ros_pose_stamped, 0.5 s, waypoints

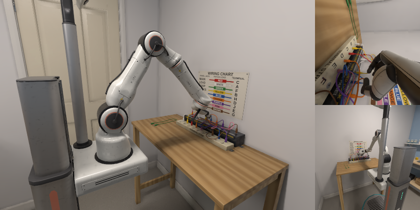R 753 102 141, 80 3 -60, 7 99 14, 8, tips 25 46 155, 25 89 157, 9 62 106, -14 57 94, -31 56 84. Base. Camera -81 -642 472, 48 84 -24, 87 -50 1
pose: {position: {x: 0.7527, y: 0.1019, z: 0.1407}, orientation: {x: 0.064, y: 0.893, z: 0.049, w: 0.443}}
gripper: {position: 0.0079}
thumb: {thumb_x: 0.0248, thumb_y: 0.0459, thumb_z: 0.1551}
index: {index_x: 0.0247, index_y: 0.0885, index_z: 0.1570}
middle: {middle_x: 0.0091, middle_y: 0.0618, middle_z: 0.1058}
ring: {ring_x: -0.0139, ring_y: 0.0567, ring_z: 0.0942}
little: {little_x: -0.0305, little_y: 0.0555, little_z: 0.0844}
base: {forward: 0.0000, left: 0.0000, turn_left: 0.000}

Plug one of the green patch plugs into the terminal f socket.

pose: {position: {x: 0.6844, y: 0.2106, z: 0.1487}, orientation: {x: 0.094, y: 0.950, z: 0.195, w: 0.224}}
gripper: {position: 0.0076}
thumb: {thumb_x: 0.0249, thumb_y: 0.0453, thumb_z: 0.1550}
index: {index_x: 0.0246, index_y: 0.0878, index_z: 0.1569}
middle: {middle_x: 0.0090, middle_y: 0.0623, middle_z: 0.1062}
ring: {ring_x: -0.0139, ring_y: 0.0568, ring_z: 0.0938}
little: {little_x: -0.0300, little_y: 0.0555, little_z: 0.0843}
base: {forward: 0.0000, left: 0.0001, turn_left: 0.000}
